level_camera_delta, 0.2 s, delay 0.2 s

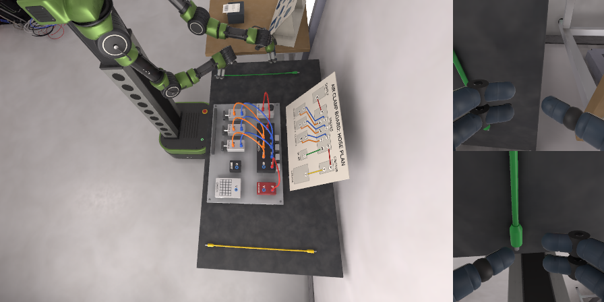R -180 1161 922, -34 94 -7, 6 -5 -100, 24, tips 0 -21 129, 12 20 130, -12 20 131. L 166 1155 1004, 33 94 -10, 14 5 99, 24, tips 0 21 130, 12 -20 131, -12 -20 130. Base. Camera 2014, -11 94 33, 99 11 0

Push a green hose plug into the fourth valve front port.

R499523512500502500501t500500501i500501500m500500501 L500500500500500500501t500500500i500500500m500500500
